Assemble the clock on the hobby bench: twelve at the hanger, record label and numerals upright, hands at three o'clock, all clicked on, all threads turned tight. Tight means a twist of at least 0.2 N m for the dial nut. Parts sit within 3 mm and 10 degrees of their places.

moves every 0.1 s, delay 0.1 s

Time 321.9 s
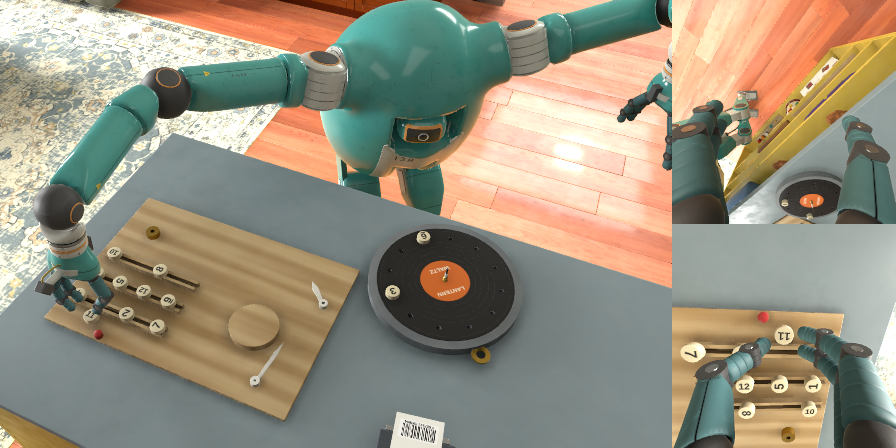C549 R388732397490599489405494530029t500477646i512523647m488523647e423671473 L660703479500600500524500403126t500575645i512426647m488426646e683667546

R501505500
hold
R500500500
hold
R500501500500499500500
R500505501501494500500
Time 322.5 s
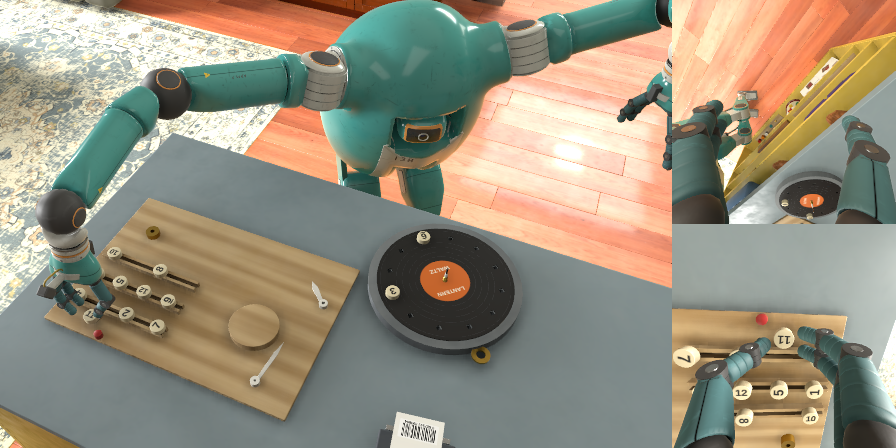C549 R389734397490599488405494530029t500477646i512523647m488523647e423672473 L660703479500600500524500403126t500575645i512426647m488426646e683667546

R501509502502490500500
R501511501502492500500
R500511500
R500509500
R500505500
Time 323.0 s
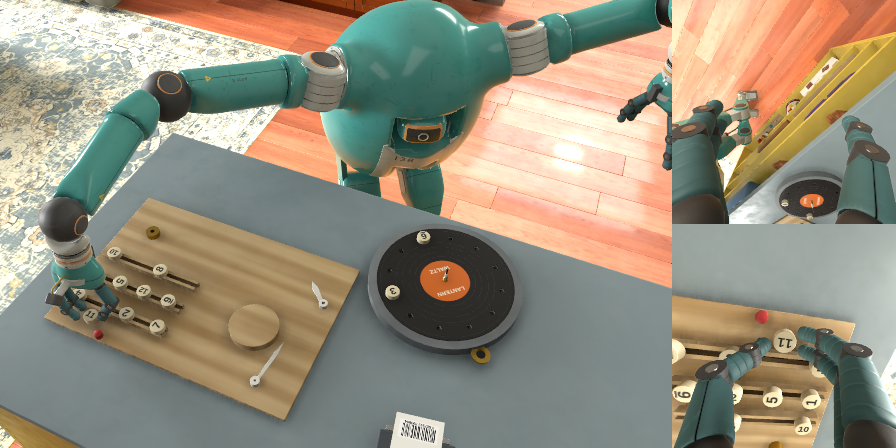C549 R389739398491599490402493519029t500477646i512523647m488523647e424672472 L660703479500600500524500403126t500575645i512426647m488426646e683667546

R500502500
hold
hold
R500501500t500505500i500495500m500495500
hold
Rt500505500i500495500m500495500
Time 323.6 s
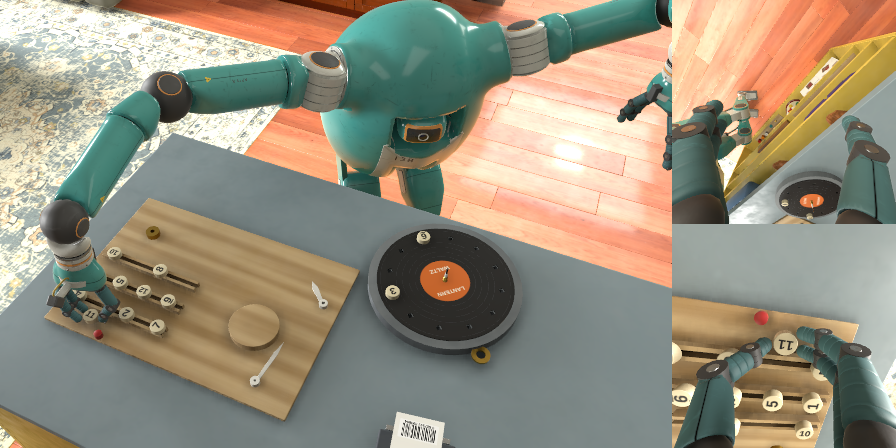C549 R389740397491599489402493519024t500479646i512521647m488521647e424673472 L660703479500600500524500403126t500575645i512426647m488426646e683667546

Rt500505500i500494500m500495500
Rt500503499i500498499m500498499
Rt500507497i500495498m500495498
R500495500t500511495i500492497m500493497
R500487500i500492497
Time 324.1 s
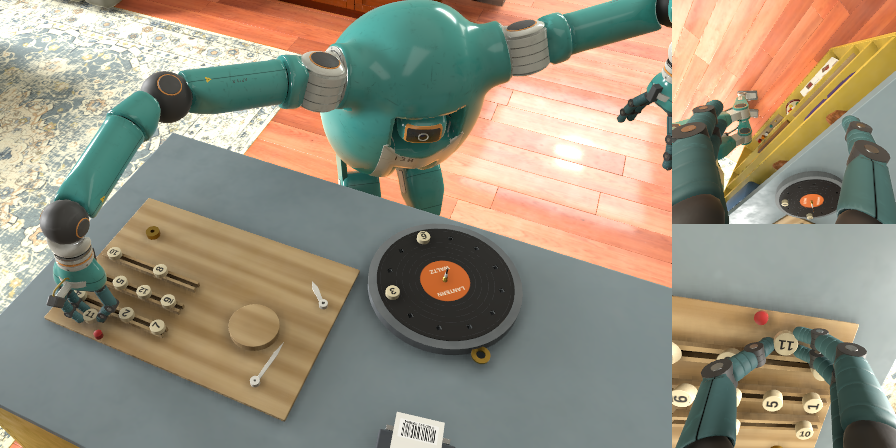C549 R389740398491599490402493519018t500482645i512518647m488518647e424673471 L660703479500600500524500403126t500575645i512426647m488426646e683667546

R501474500500501500500i500491497m500492497
R504467500500503500500
R514473500500510500500
R526485500500516500500
R543494500500520500500
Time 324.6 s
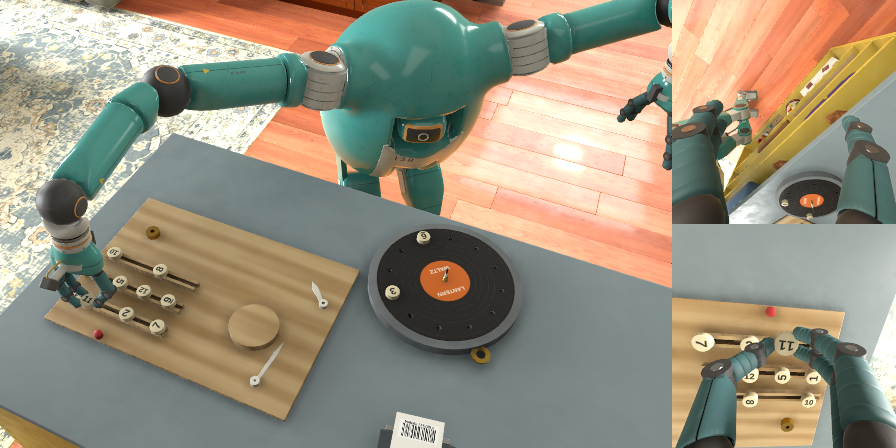C549 R393727398490599490405494529017t500483645i512518647m488517646e423671473 L660703480500600500524500403126t500575645i512426647m488426646e683667546

R556499501500522500500
R564500501500523500500
R565500501500523499500
R566500500500523499500
R566501500500523499500
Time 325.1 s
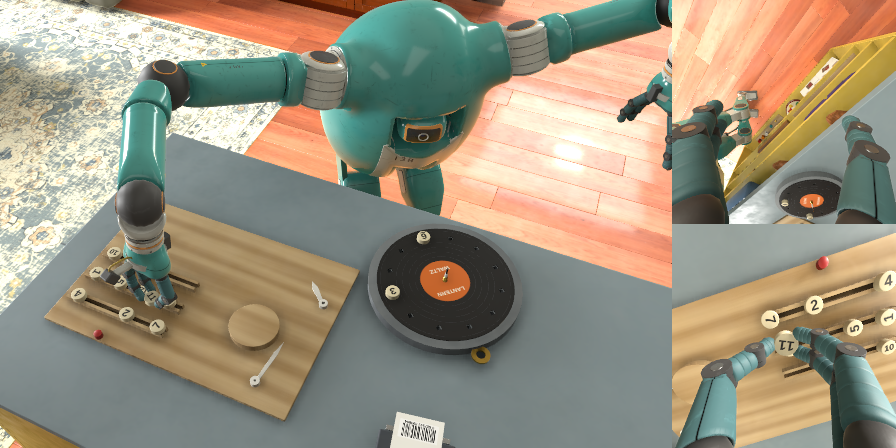C549 R424726398487599495424493564017t500483645i512518647m488517646e422670476 L660703479500600500524500403126t500575645i512426647m488426646e683667546

R565501501501523499500
R565500501501523499500e516493477
R566500501500523500500e520490474
R565499500500523500500e523490473
R565500501500523499500e526491472
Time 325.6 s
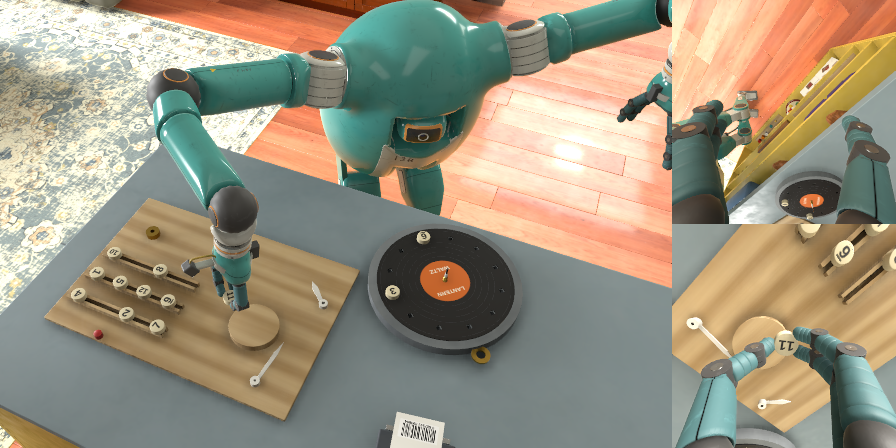C549 R459726399486599501456493590017t500483645i512518647m488517646e430667465 L660703479500600500524500403126t500575645i512426647m488426646e683667546

R565500501500523499500e529493471
R565500501500523500500e533492471
R564501500500523500500e536494471
R565500500500523499500e539494473
R565500501500523499500e542494475
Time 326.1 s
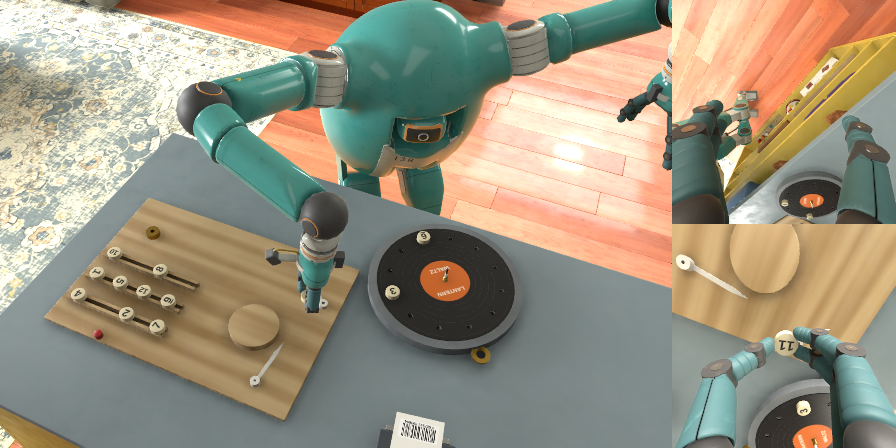C549 R494726399487599507497493600017t500483645i512518647m488517646e446662449 L660703479500600500524500403126t500575645i512426647m488426646e683667546

R565500501499523500500e544494478
R565499500499523500500
R564500500500522499500
R564500501500522499500
R565500501500523500500
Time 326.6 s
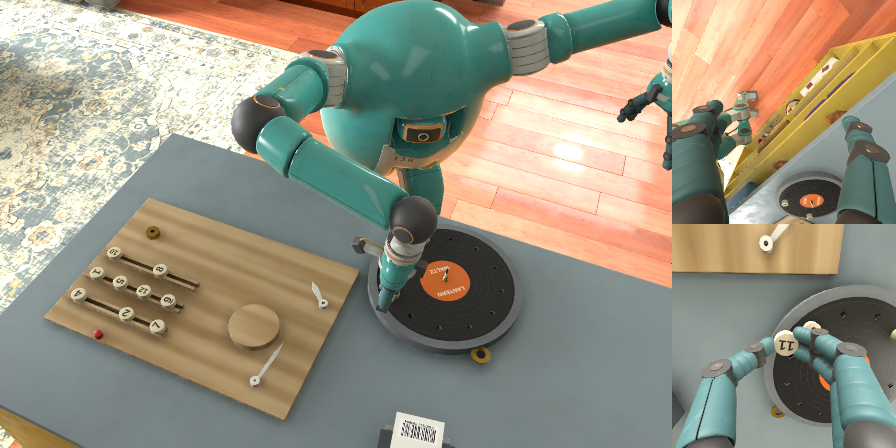C549 R529726400491599511538493592017t500483645i512518647m488517646e471660437 L660703479500600500524500403126t500575645i512426647m488426646e683667546

R565500501500523500500
R565500501499523499500e554501497
R563500501499522499500
R557501501499522500500
R547505501500521500500
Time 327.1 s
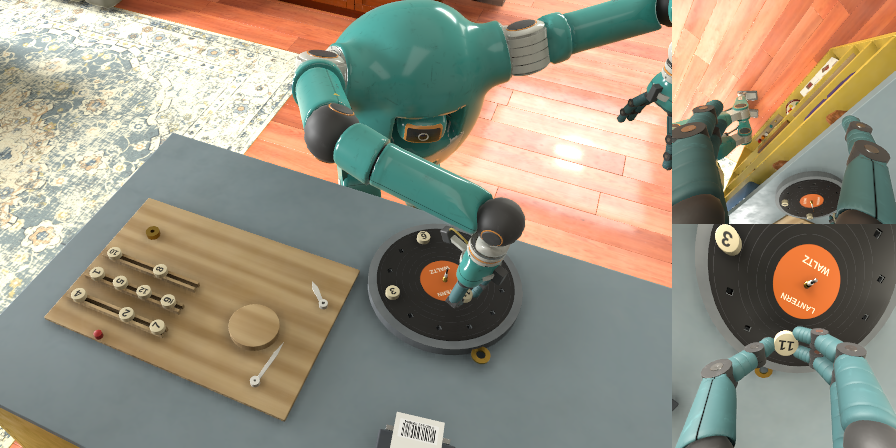C549 R564726401497599514572493569017t500483645i512518647m488517646e501662433 L660703480500600500524500403126t500575645i512426647m488426646e683667546

R531507500500517499500
R516509500500511499500
R505510500499505500500
R501510500
R500510500500500499500
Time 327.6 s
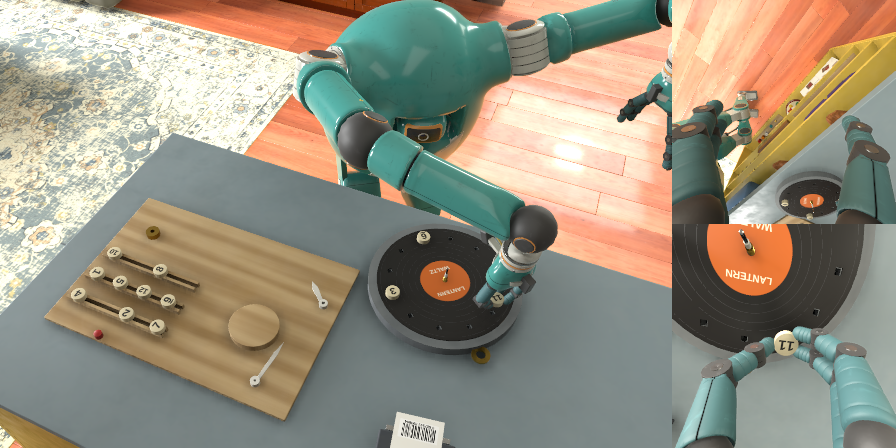C549 R576730401500599514586493551017t500483645i512518647m488517646e514666435 L660703479500600500524500403126t500575645i512426647m488426646e683667546

R500509500
R499506499500500500500
hold
hold
R500500500
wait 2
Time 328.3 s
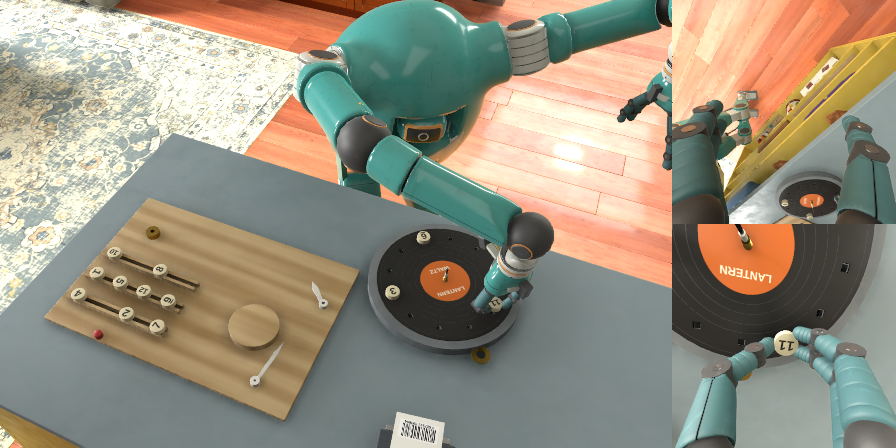C549 R576734401500599514586493551017t500483645i512518647m488517646e514668434 L660703479500600500524500403126t500575645i512426647m488426646e683667547

R500502499498501499500
R499503499497502497500
R499504499498502498500
R500504500
R500505500
R500505500
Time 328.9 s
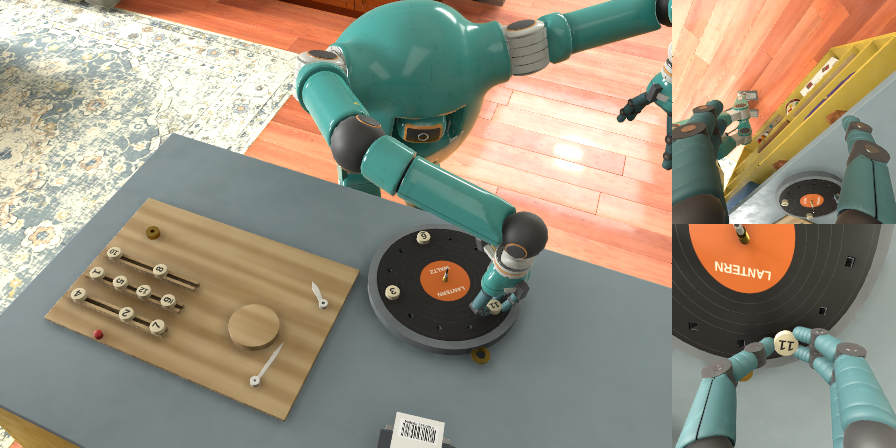C549 R576735400502599511587492549017t500483645i512518647m488517646e512668433 L660703479500600500524500403126t500575645i512426647m488426646e683667547

R500504500
R500503500
hold
hold
hold
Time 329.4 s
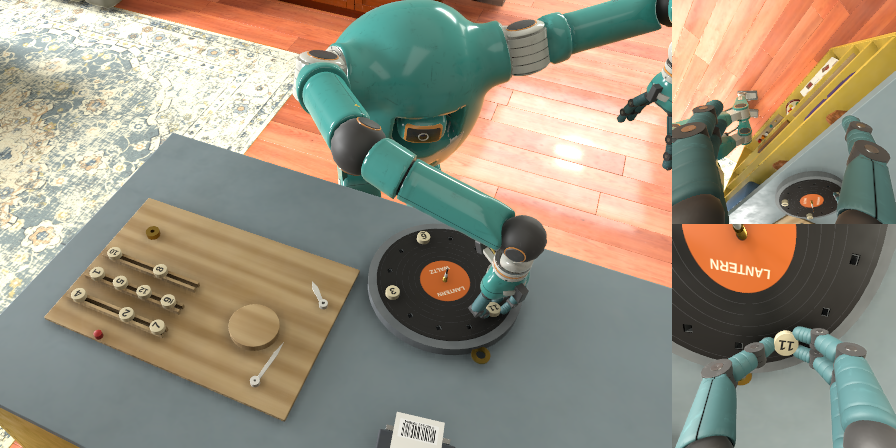C549 R576737400502599511587492549017t500483645i512518647m488517646e512669433 L660703479500600500524500403126t500575645i512426647m488426646e683667546

Rt500505498i500495498m500496499
Rt500499500i500499500m500499500
Rt500499500i500502500m500502500
Rt500498500i500503500m500503500
Rt500497500i500504500m500504500
hold
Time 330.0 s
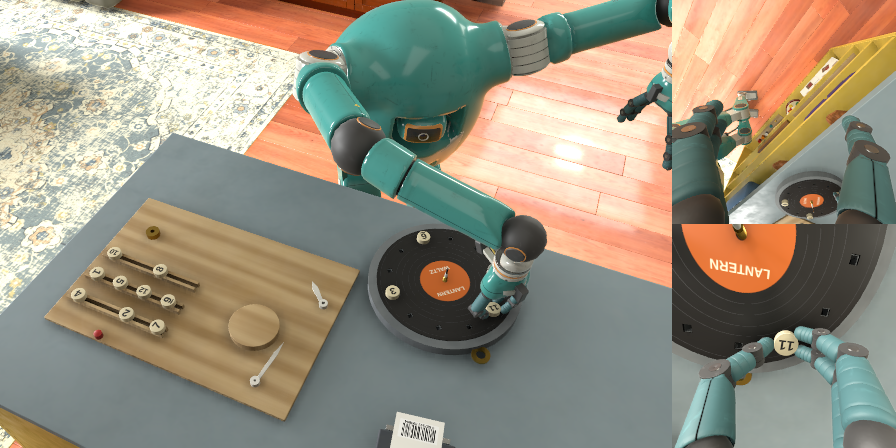C549 R576737400502599511587492549022t500480645i512520647m488520646e512668433 L660703479500600500524500403126t500575645i512426647m488426646e683667546

hold
Rt500498500
R500497500496500501500
R501491501490500503500
R498488500488500505500
R492491497492500505500
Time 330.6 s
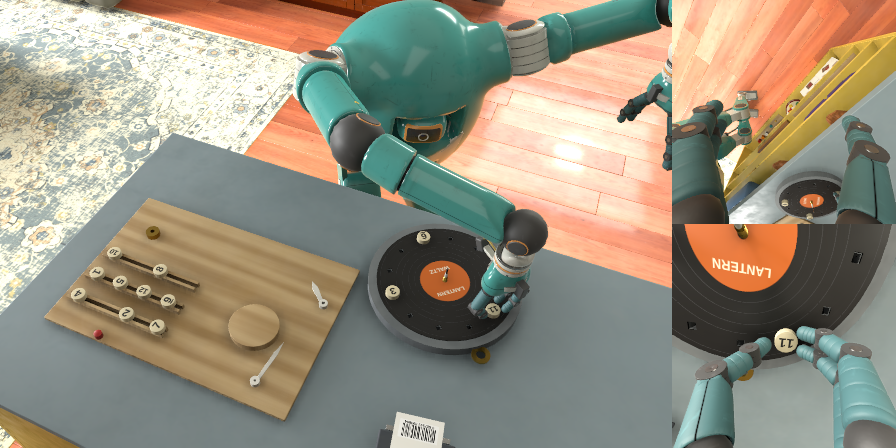C549 R576735400500600504587497549028t500477645i512522647m488522647e511665434 L660703479500600500524500403126t500575645i512426647m488426646e683667546

R490496494496500504500
R491501494498500504500m500501500
R494506497499500503500
R497512500
R499514502t500499500
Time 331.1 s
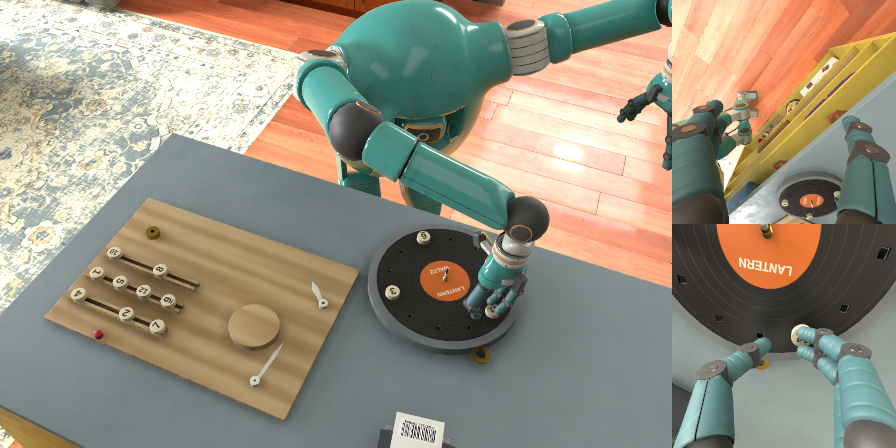C549 R572734398493600495587508549028t500477645i512522646m488522646e511662435 L660703479500600500524500403126t500575645i512426647m488426646e683667547

R498518502i500502501
R497520501m500503502
Ri500506503m500505503
Ri500507504m500507504
Ri500509504m500508504
Ri500510505m500509505
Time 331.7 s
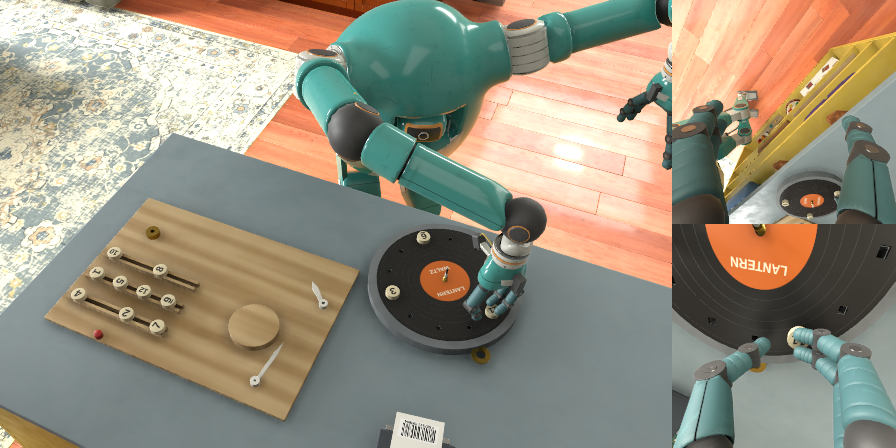C549 R572735399495600495587506549025t500476645i512518644m488518644e510663435 L660703480500600500524500403126t500575645i512426647m488426646e683667547

R497513500i500510505m500509505
R500505501i500511505m500510505
R502498501i500511505m500510505
R502493502i500511504m500510504
R498485502500499501500i500509503
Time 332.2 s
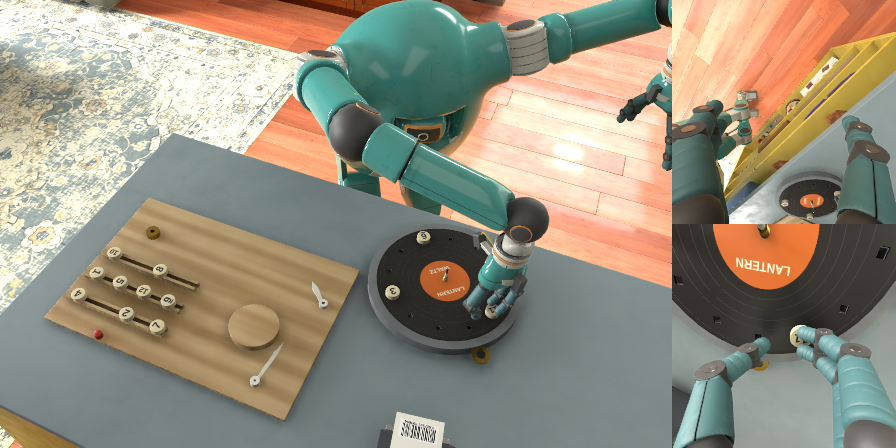C549 R572734398493600496587508549032t500476645i512525648m488525648e511662435 L660703479500600501524501403126t500575645i512426647m488426646e683667546

R490476501500497501500i500499499m500500499
R476478501500495500500i500494497m500495497
R459489502500494499500i500493497m500494497e457483501
R445498502501493499500e445488501
R439500502501493499500e440492504
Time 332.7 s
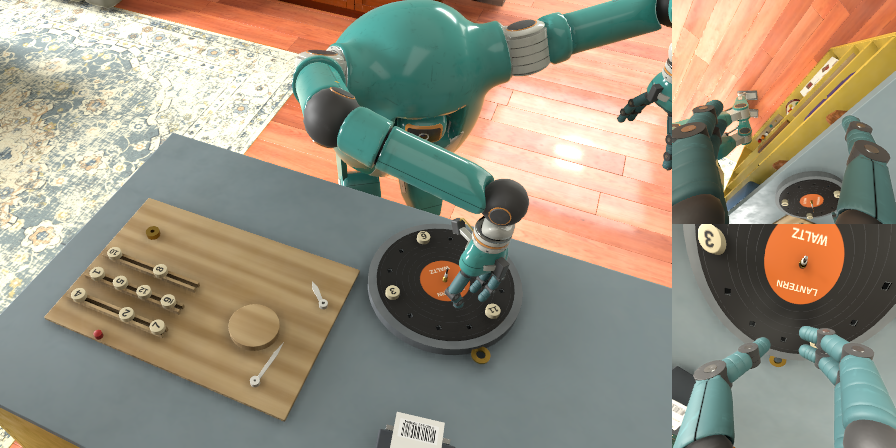C549 R559726399494600495583508556031t500476645i512524647m488524647e501656436 L660703479500600500524500403126t500575645i512426647m488426646e683667547

R436500503501493500500e440495508
R436500503501493500500e441498512
R436500503501493500500e442502515
R436500502501493500500e445505518
R436501503501493500500e448506522
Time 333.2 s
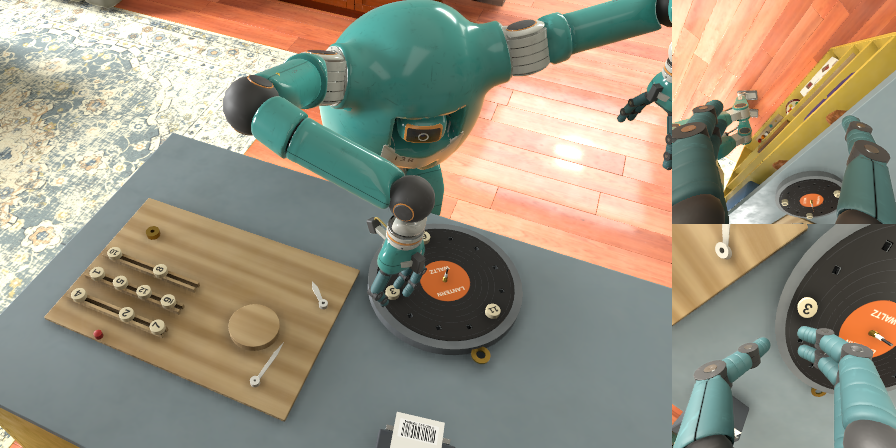C549 R525725401496600495575506566030t500476645i512523647m488523647e468654441 L660703479500600500524500403126t500575645i512426647m488426646e683667547

R436501503501492499500
R437500502501492499500
R436501503502493500500
R436501503501493500500
R436500503501493500500
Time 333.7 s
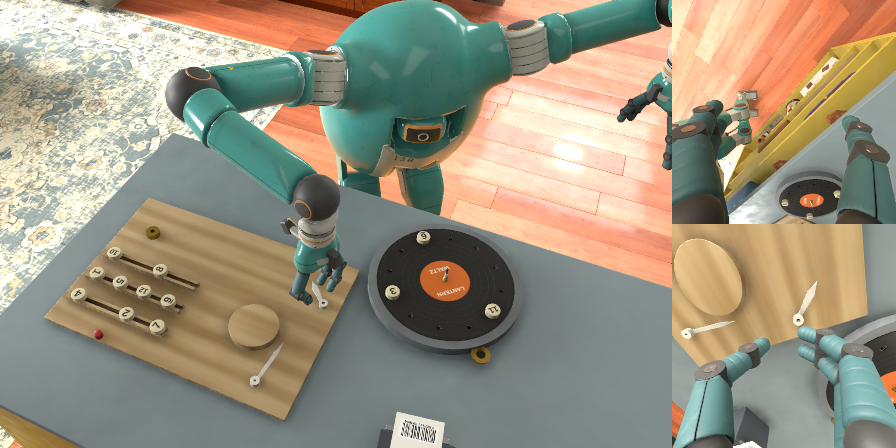C549 R491726402498600497565504576030t500476645i512523647m488523647e441659455 L660703479500600500524500403126t500575645i512426647m488426646e683667547

R437500502501493500500
R437500502501493500500
R436500502501492500500
R436500502501492500500
R437500503501493500500
